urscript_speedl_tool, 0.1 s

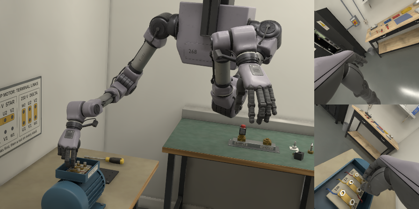R -294 659 1467, -1 100 1, -8 1 -100, 13, tips 15 33 125, 22 61 125, 5 61 126, -11 41 66, -27 38 59. L 271 284 1053, 0 100 0, -24 0 97, 96, tips 15 12 123, 26 -105 124, 5 -106 125, -16 -106 122, -40 -102 103. Base. Camera 883, 2 26 97, 100 -7 0

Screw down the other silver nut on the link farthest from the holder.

speedl(in_tool([-0.005, -0.002, 0.004, 0.00, 0.02, -1.92]), a=5) # right
rq_move(221) # right
set_thumb([0.000, 0.000, 0.000]) # right
set_index([0.000, 0.000, 0.000]) # right
set_middle([0.000, 0.000, 0.000]) # right
set_ring([0.000, 0.000, 0.000]) # right
set_little([0.000, 0.000, 0.000]) # right
speedl(in_tool([0.000, 0.000, 0.000, 0.00, 0.00, 0.00]), a=5) # left
rq_move(0) # left
set_thumb([0.000, 0.000, 0.000]) # left
set_index([0.000, 0.000, 0.000]) # left
set_middle([0.000, 0.000, 0.000]) # left
set_ring([0.000, 0.000, 0.000]) # left
set_little([0.000, 0.000, 0.000]) # left
set_base([0.000, 0.000, 0.00])
